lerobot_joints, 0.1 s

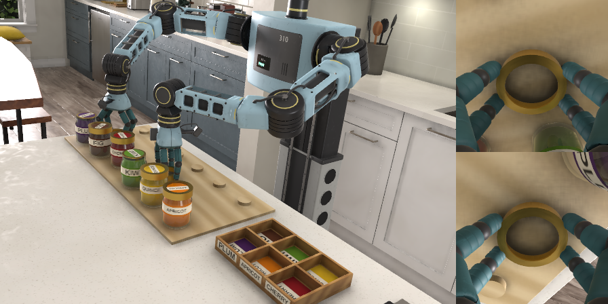R joints 97 57 -120 94 -88 66 -88, 486 -314 26, 0 0 -100, 55 -84 0, 53, tips 19 -34 130, 19 35 131, -19 36 131, -19 -35 131. L joints 65 14 -77 79 -116 92 133, 486 16 26, 0 0 -100, 33 94 0, 54, tips 18 35 131, 19 -36 131, -19 -36 131, -19 35 131. Torso joints 793. Base. Camera 1081 1021 576, -58 -72 -38, -80 59 9
{"right_j1.pos": 97.3, "right_j2.pos": 57.0, "right_j3.pos": -119.6, "right_j4.pos": 94.2, "right_j5.pos": -87.6, "right_j6.pos": 66.3, "right_j7.pos": -87.6, "right_grip.pos": 48, "right_thumb_x.pos": 18.9, "right_thumb_y.pos": -34.3, "right_thumb_z.pos": 130.5, "right_index_x.pos": 18.6, "right_index_y.pos": 35.4, "right_index_z.pos": 130.8, "right_middle_x.pos": -18.6, "right_middle_y.pos": 35.7, "right_middle_z.pos": 130.9, "right_ring_x.pos": -18.6, "right_ring_y.pos": -34.8, "right_ring_z.pos": 130.8, "left_j1.pos": 64.6, "left_j2.pos": 13.5, "left_j3.pos": -76.5, "left_j4.pos": 79.3, "left_j5.pos": -115.7, "left_j6.pos": 92.0, "left_j7.pos": 133.0, "left_grip.pos": 49, "left_thumb_x.pos": 18.4, "left_thumb_y.pos": 34.7, "left_thumb_z.pos": 130.8, "left_index_x.pos": 18.6, "left_index_y.pos": -35.9, "left_index_z.pos": 131.1, "left_middle_x.pos": -18.6, "left_middle_y.pos": -35.6, "left_middle_z.pos": 131.2, "left_ring_x.pos": -18.6, "left_ring_y.pos": 35.0, "left_ring_z.pos": 130.9, "t1.pos": 793.0, "forward.pos": 0.0, "left.pos": 0.0, "turn_left.pos": 0.0}

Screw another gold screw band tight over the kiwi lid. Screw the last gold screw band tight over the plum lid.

{"right_j1.pos": 102.8, "right_j2.pos": 58.9, "right_j3.pos": -119.1, "right_j4.pos": 96.9, "right_j5.pos": -85.4, "right_j6.pos": 71.2, "right_j7.pos": -91.2, "right_grip.pos": 33, "right_thumb_x.pos": 18.9, "right_thumb_y.pos": -24.3, "right_thumb_z.pos": 129.2, "right_index_x.pos": 18.6, "right_index_y.pos": 18.9, "right_index_z.pos": 127.9, "right_middle_x.pos": -18.6, "right_middle_y.pos": 18.2, "right_middle_z.pos": 127.9, "right_ring_x.pos": -18.6, "right_ring_y.pos": -18.1, "right_ring_z.pos": 127.8, "left_j1.pos": 66.9, "left_j2.pos": 13.8, "left_j3.pos": -73.0, "left_j4.pos": 82.1, "left_j5.pos": -114.0, "left_j6.pos": 97.4, "left_j7.pos": 142.5, "left_grip.pos": 34, "left_thumb_x.pos": 18.4, "left_thumb_y.pos": 24.1, "left_thumb_z.pos": 128.7, "left_index_x.pos": 18.6, "left_index_y.pos": -18.5, "left_index_z.pos": 128.1, "left_middle_x.pos": -18.6, "left_middle_y.pos": -19.2, "left_middle_z.pos": 128.2, "left_ring_x.pos": -18.6, "left_ring_y.pos": 18.4, "left_ring_z.pos": 127.9, "t1.pos": 793.0, "forward.pos": 0.0, "left.pos": 0.0, "turn_left.pos": 0.0}
